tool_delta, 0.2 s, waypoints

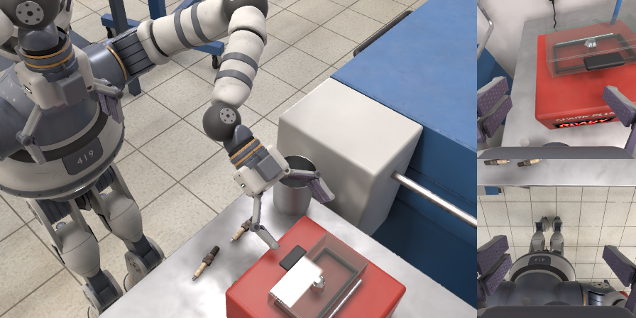R -247 515 508, 0 100 0, -69 0 -73, 120. L 114 695 469, 62 53 -58, -74 15 -66, 120. Camera 825, 0 74 67, 100 0 0

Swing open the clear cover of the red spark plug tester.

R500500500500500500500 L512501527500503500500
